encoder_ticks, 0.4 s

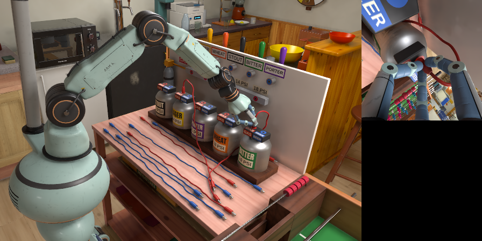R joints 17 42 86 -46 17 71, 660 -264 225, 48 -39 -79, 53 -59 61, 8, tips 0 -6 142, 15 7 145, -11 8 144. Torso joints 310. Base. Camera -305 -945 844, 57 67 -47, 78 -63 3
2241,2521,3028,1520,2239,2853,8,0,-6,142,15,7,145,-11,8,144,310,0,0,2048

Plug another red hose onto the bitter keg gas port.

2237,2504,3041,1543,2251,2830,19,0,-15,143,20,10,144,-17,11,144,310,0,0,2048
